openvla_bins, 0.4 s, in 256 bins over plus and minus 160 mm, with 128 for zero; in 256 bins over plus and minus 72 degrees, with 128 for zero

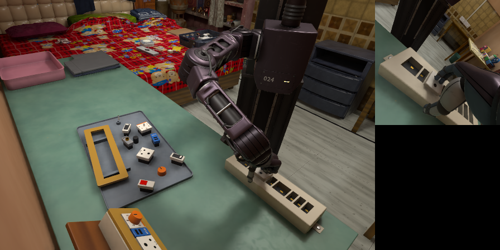R 205 141 688, -2 80 60, 78 -36 51, 53, tips 13 6 104, 20 72 105, 6 72 104, -8 33 56, -18 32 50. Base. Camera 568, 4 -81 -58

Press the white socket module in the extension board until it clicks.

128 119 120 128 128 128 172 128 128 128 128 128 128 127 128 129 128 128 128 128 128 128 128 128 128
